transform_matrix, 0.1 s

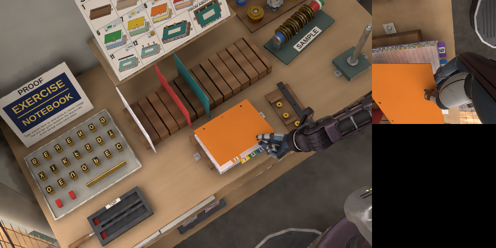R 438 -129 107, 84 51 -20, -22 -1 -97, 0, tips 12 36 103, 19 44 105, 5 44 105, -9 36 47, -18 35 43. Base. Camera 140 264 1413, 34 -18 -92, -64 -76 -9
matrix: 0.500 -0.225 0.837 0.438 -0.860 -0.013 0.510 -0.129 -0.104 -0.974 -0.200 0.107; gripper: 0.000; thumb: 0.012 0.036 0.103; index: 0.019 0.044 0.105; middle: 0.005 0.044 0.105; ring: -0.009 0.036 0.047; little: -0.018 0.035 0.043
base: 0.000 0.000 0.000

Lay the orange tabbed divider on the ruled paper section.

matrix: 0.498 -0.227 0.837 0.438 -0.862 -0.031 0.505 -0.129 -0.088 -0.973 -0.211 0.096; thumb: 0.017 0.067 0.084; index: 0.015 0.026 0.095; middle: 0.003 0.027 0.094
